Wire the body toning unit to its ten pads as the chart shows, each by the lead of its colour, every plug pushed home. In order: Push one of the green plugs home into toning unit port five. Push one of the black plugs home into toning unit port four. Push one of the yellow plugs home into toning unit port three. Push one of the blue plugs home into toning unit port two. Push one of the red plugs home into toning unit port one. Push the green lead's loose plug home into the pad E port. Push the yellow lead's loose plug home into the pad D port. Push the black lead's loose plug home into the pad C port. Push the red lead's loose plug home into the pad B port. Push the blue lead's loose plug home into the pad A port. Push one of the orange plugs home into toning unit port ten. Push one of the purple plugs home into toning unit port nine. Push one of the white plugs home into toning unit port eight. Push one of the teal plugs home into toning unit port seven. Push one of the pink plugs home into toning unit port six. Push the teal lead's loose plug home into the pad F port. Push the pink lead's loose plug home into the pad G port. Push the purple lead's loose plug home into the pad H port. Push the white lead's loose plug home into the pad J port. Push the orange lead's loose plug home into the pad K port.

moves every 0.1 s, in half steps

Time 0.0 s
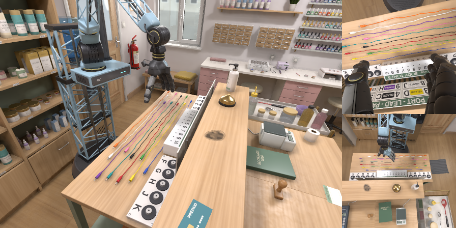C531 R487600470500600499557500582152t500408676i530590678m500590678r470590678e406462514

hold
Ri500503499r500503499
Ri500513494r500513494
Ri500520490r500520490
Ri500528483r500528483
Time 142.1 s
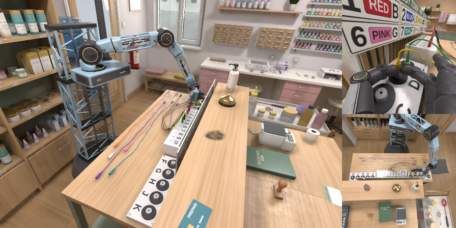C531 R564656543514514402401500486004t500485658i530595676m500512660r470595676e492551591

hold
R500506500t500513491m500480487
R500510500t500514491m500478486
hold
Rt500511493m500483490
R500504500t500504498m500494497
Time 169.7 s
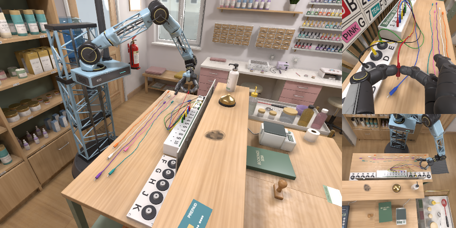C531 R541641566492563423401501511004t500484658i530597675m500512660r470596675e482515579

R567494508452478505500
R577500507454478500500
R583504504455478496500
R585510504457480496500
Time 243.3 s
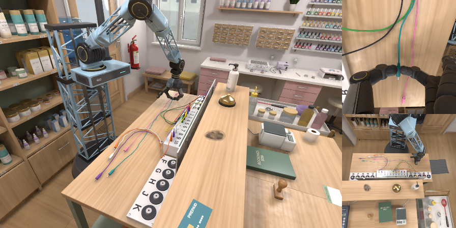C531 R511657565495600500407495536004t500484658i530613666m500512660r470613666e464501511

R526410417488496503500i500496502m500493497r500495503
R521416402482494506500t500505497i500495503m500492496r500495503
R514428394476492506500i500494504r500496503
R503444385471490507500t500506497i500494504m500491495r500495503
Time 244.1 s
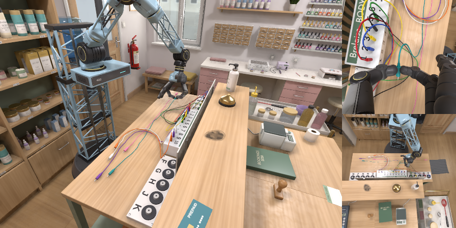C531 R512632517490592461403500524004t500485658i530601674m500512660r470601673e448486509

R470486374456486506500i500496502r500494503e500488522
R470488374456486506500i500496502r500495502e506496518
R470490372456488506500e509502513
R470492372456488506500e513508507
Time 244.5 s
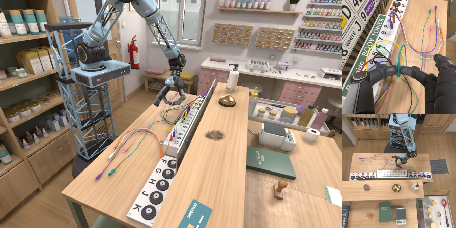C531 R506629490491576436401501515004t500485658i530596676m500512660r470595676e448484512

R472492372456486506500e518514502
R478494377456484506500e526522496
R489498385458484504500i500498500m500487493r500500501e531532491
R509508401460484502500e543546490
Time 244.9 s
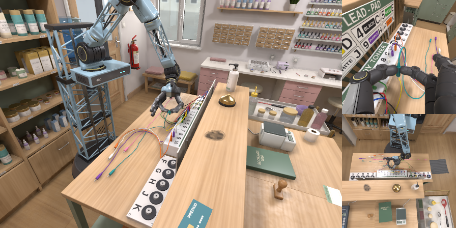C531 R503628464497555416400500504004t500485658i530594676m500512660r470596676e451488511

R525518419464482501500e549556489
R541526444472484501500
R547530465480488498500
R543532486486492497500
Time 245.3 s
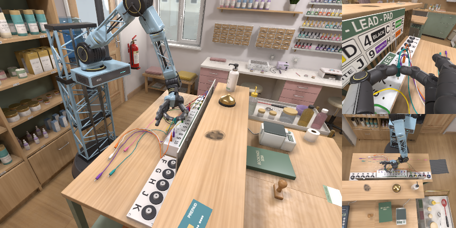C531 R512633453505540408400500495004t500485658i530594676m500512660r470595677e461499509

R536530497
R526522502
R518516502
R508510503500498500500
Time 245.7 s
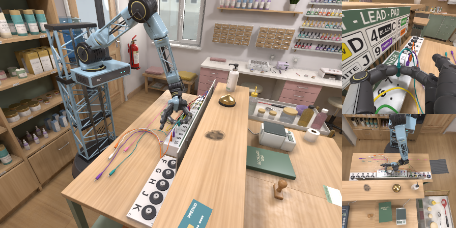C531 R517637454506538408400501494004t500485658i530594676m500512660r470595677e466506509

hold
hold
hold
hold
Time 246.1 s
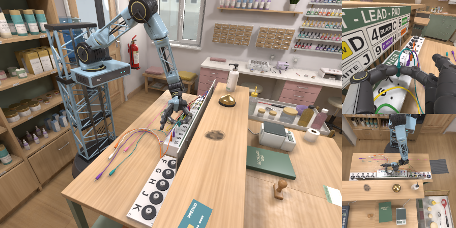C531 R517637454507538408400500493004t500485658i530594676m500512660r470595677e467506509

hold
hold
R500504502
R499510506
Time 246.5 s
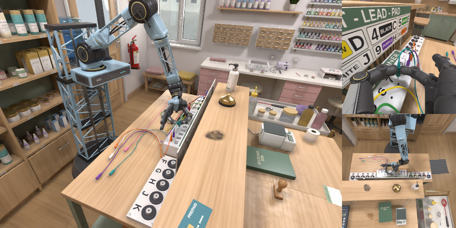C531 R517638454507538408400501493004t500485658i530594676m500512660r470595677e467506509

R497514506
R497514506e508514495
R498512504e505512493
R500510502
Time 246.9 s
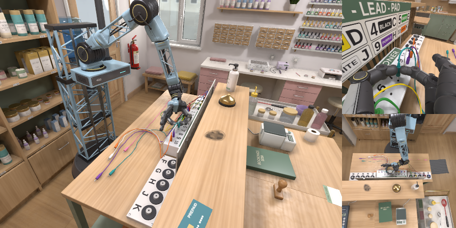C531 R516640455507538408400500493004t500485658i530594676m500512660r470595677e468508509

R500508500
R498506500498500500500
R498506502
R500506504
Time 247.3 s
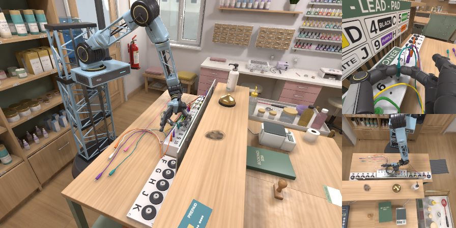C531 R516641455507537407400501493004t500485658i530594676m500512660r470595677e469510509

R499504508
R499502510
R499502514
R499504514
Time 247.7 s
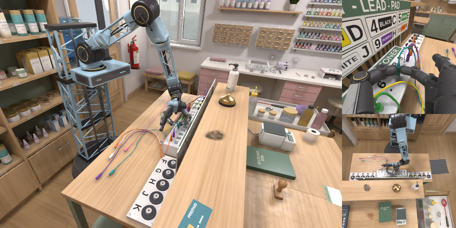C531 R516642457507537407400501493004t500485658i530594676m500512661r470595677e470510510

R499504514500500502500
R499506512
R501508512
R501508510
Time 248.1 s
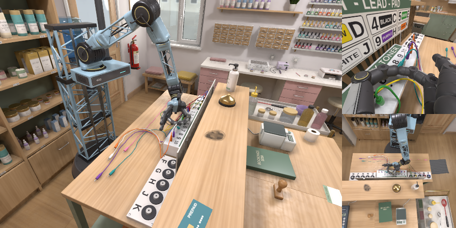C531 R516643459507538408400500493000t500488656i530594676m500506658r470595677e470510511

R501506506t500506497m500492496
hold
R500504502m500491496
Rt500506497
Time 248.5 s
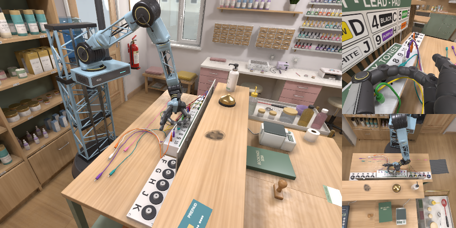C531 R516643460507538408400500493000t500488657i530594676m500506658r470595677e471511511

R500500500500500500500
Rt500507497
hold
Rm500490495
hold
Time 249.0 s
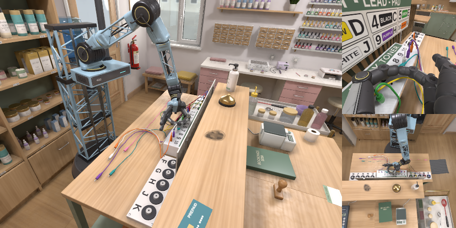C531 R516643460507539408400501493000t500489657i530594676m500506659r470595677e470510511

hold
R500494502t500505497i500505498m500493496r500504498
R500484504t500498499i500514493m500502499r500515491
R499470506502502500500t500492501i500522488m500510501r500524485
R499458506504504500500t500498501i500518489m500505501r500521486
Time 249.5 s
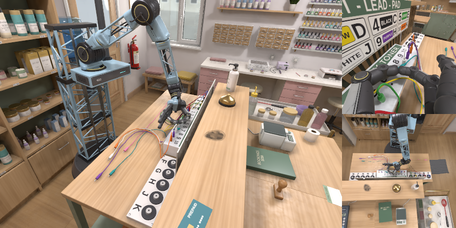C531 R516641460507538408400500493000t500487657i530603672m500508658r470604672e469507512

R496456502516510497500t500498501i500516489m500504502r500515489
R492464499531516493500t500496500i500511491m500504501r500508493
R489472491541522490500t500493500m500507500r500505496e424438461
R489482489545524490500e423450453
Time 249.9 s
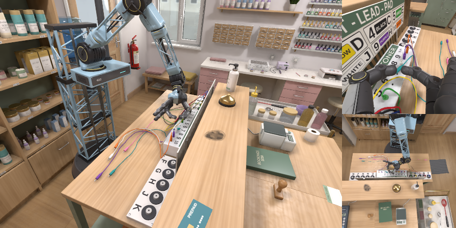C531 R514633461500555416400505504011t500482658i530624658m500516660r470624658e458496508

R491488487547524490500m500504500e427460451
R491490487547522490500e429466450
R491490487547522490500e431476448
R493494487547522490500e434488442
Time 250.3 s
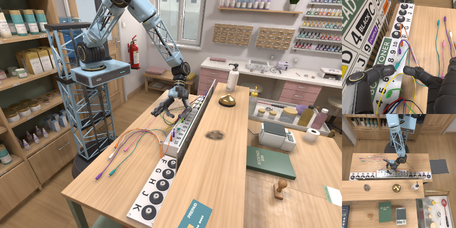C531 R512632459492578438403508522018t500478658i530625657m500520660r470625657e444489499

R499498488547524490500e438500436
R501500486547524490500e441512429
R503504486547522490500e443526423
R507508487547522490500
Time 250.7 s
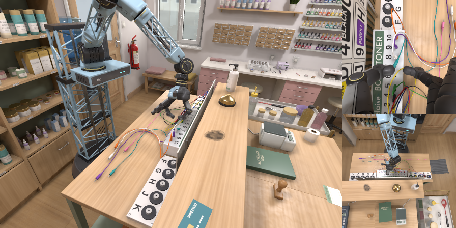C531 R512632458490594468409504540019t500478658i530625657m500520660r470625657e433491485

R509510489543522490500
R509510489539520490500
R505508489533516491500
R503506492526512494500
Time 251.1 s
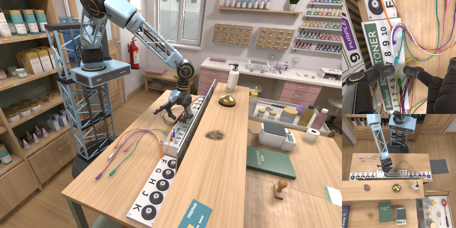C531 R514634456494600495415497553019t500478658i530625657m500520660r470625657e425499472

R502504496516506497500
R502502500
hold
hold
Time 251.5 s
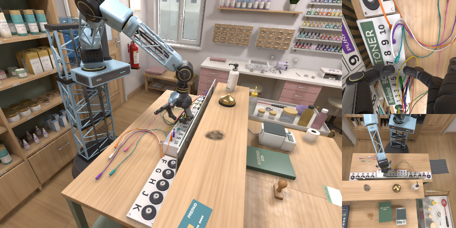C531 R514634456495600502417495555019t500478658i530625657m500520660r470625657e423502468

hold
R500508502492504503500
R500516502483506508500
R503522506475506512500
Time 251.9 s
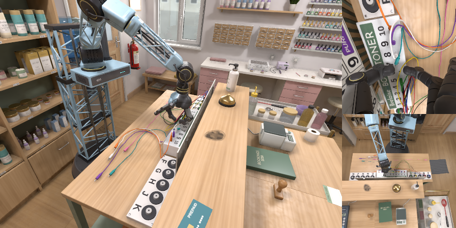C531 R514635456494600499418495557019t500478658i530625657m500520660r470625657e426501471

R503524506473506515500
R500526504473508515500
R498528502473508513500
R498526500481504508500
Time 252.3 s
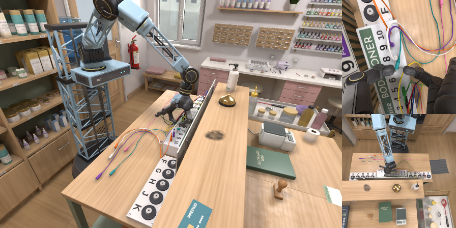C531 R514640456484597482421498561019t500478658i530625657m500520660r470625657e438501480

R498522498490502505500
R495518494496500502500
R497514494
hold
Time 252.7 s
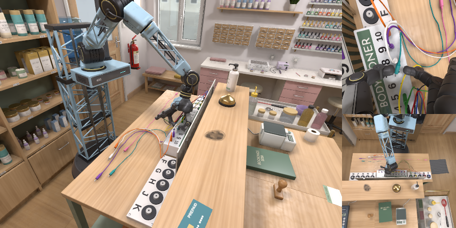C531 R514645455481595476422500562019t500478658i530625657m500520660r470625657e442503481

R498502500
hold
hold
hold
R500504500
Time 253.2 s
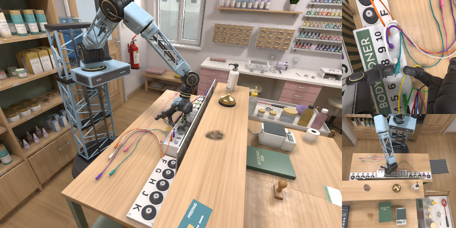C531 R514645455481595476422500562019t500478658i530625657m500520660r470625657e442503481

R498510498
R496512498
R496510498
hold
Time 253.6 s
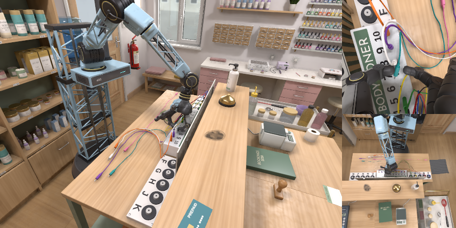C531 R513647455481595476422500562019t500478658i530625657m500520660r470625657e442504481

R500502500
Rt500503500m500498500
Rt500507500m500495500
Rt500506500
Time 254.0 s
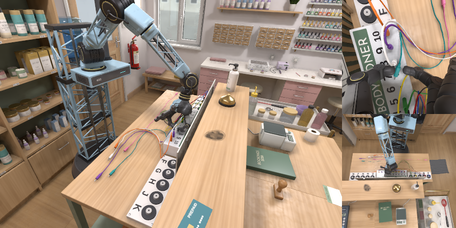C531 R513648455481595476422500562015t500480658i530625657m500518660r470625657e442504481

Rm500495500
Rt500503500m500495500
Rt500498500m500495500
Rt500501499i500498501m500497498r500499501
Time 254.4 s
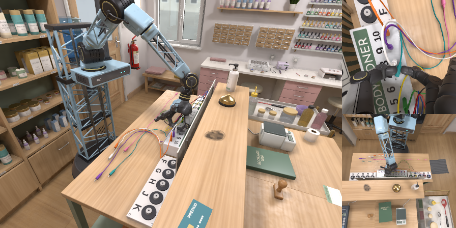C531 R513648455481595476422500562007t500483658i530625657m500513661r470625657e442504481

Rt500504497i500494505m500493495r500495504
Rt500504497i500493506m500495496r500493506
Rt500505498i500492506m500495498r500493506
Ri500492506r500492506
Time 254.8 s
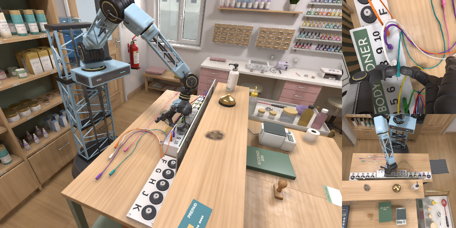C531 R513648455481595476422500562005t500484657i530617663m500512659r470619662e442504481

Rt500505498i500492506m500494498r500494504
Rt500506497i500492505m500492496r500496503
Ri500492505m500491496r500494504
Rt500507496i500493504m500490495r500493505
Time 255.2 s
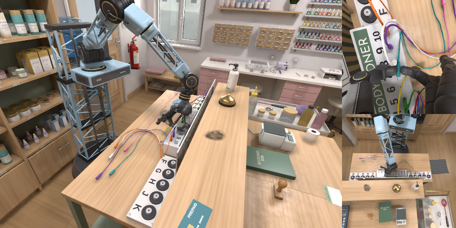C531 R513648455481595476422500562004t500485658i530607670m500512660r470612667e442504481

R500498500i500493504
R500494502t500508496i500493504m500489494r500496503
R503486506i500493503m500488494
R503478510498500500500
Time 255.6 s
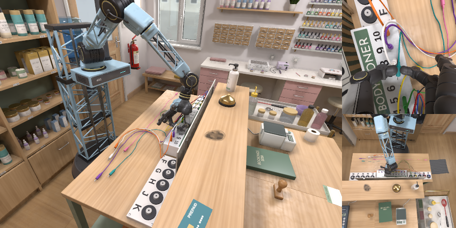C531 R513647455481595476422500562004t500485658i530600674m500512660r470606671e442503481

R503472512494496503500i500496502r500502499
R503470510484488505500
R505472506477480508500e520476542
R502478502471474509500e527478548
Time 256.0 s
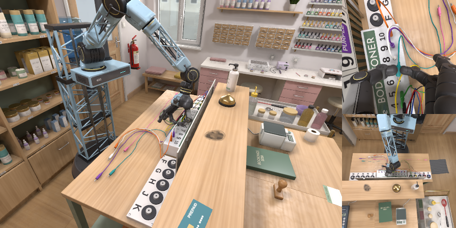C531 R514641457481592465417503556004t500485658i530596676m500512660r470607671e444498488

R500482496467474511500e529482552
R500484496467474511500e531484553
R500484498467474511500
R500484496467474511500
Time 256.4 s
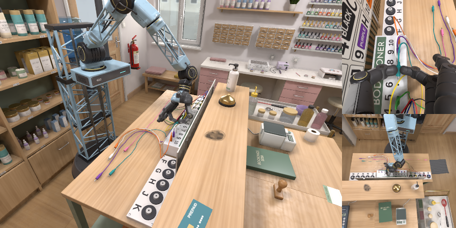C531 R514637456483580442408508538004t500485658i530595676m500512660r470607671e450495498

R498486498467474509500
R500490498467472509500
R500494496467472511500
R504502496469474511500
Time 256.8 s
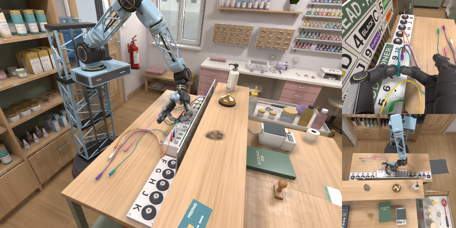C531 R514634455491564424402507517004t500485658i530595676m500512660r470607671e456495507

R506510495469474511500e540528524
R506516495471476509500e542536518
R506520497472480507500e542540516
R506518497478484506500
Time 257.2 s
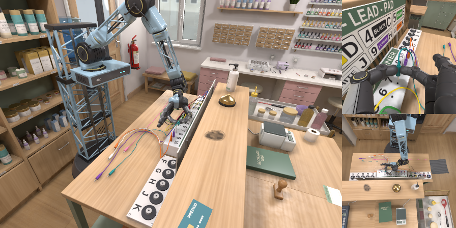C531 R515636453500549413400503501004t500485658i530595676m500512660r470607671e464501511

R506514499484488505500
hold
R500504500496498500500
hold
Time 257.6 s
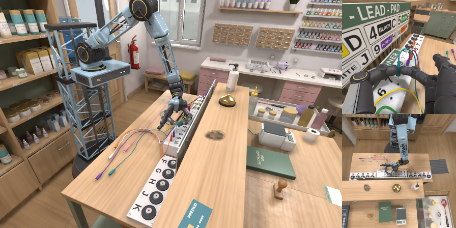C531 R517638453505541409400500494004t500485658i530595676m500512660r470607671e468505513

hold
hold
R498504502
R498508504500498500500
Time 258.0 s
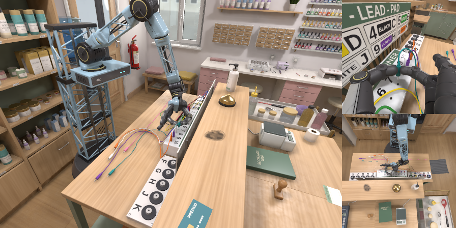C531 R516638453505540409400500494004t500485658i530595676m500512660r470607671e468505513

R499512506
R497512506
R498512504
R500510502
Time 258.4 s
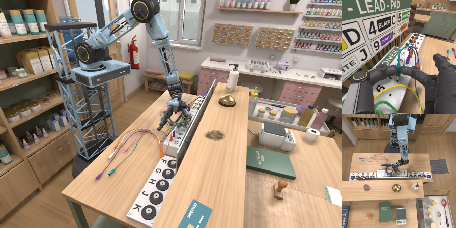C531 R516641454506540409400500493004t500485658i530595676m500512660r470607671e469506513

R500510500i500499500m500487493
R498508500500500500500
R498508502
R500506504
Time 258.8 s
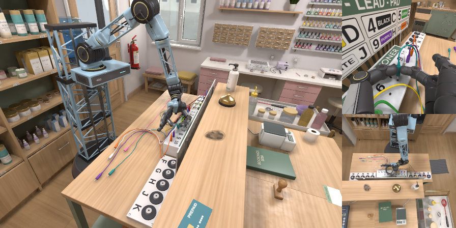C531 R516642454507541409400501493004t500485658i530594676m500512660r470607671e469507513

R500506504
hold
hold
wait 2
R500506500
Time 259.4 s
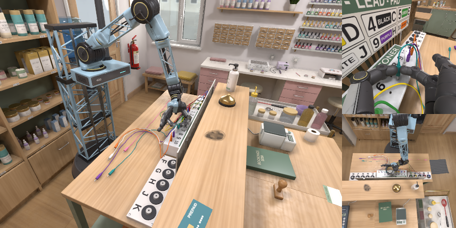C531 R516643455507542409400501493004t500485658i530594676m500512660r470607671e469507513

hold
R500508500
hold
hold
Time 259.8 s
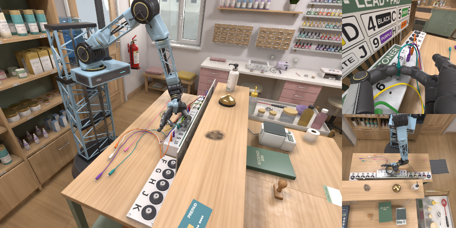C531 R516643455507542410400501493004t500485658i530594676m500512660r470607671e469507513

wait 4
R498508502
R498508504
hold
R500510504
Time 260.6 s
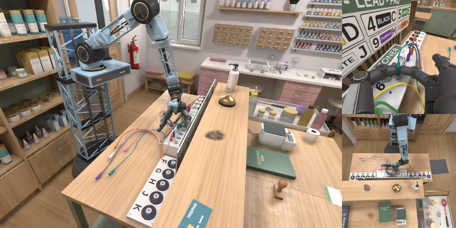C531 R516643455507542409400501493004t500485658i530594676m500512660r470607671e469507513

R500510504
hold
hold
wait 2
R499508506
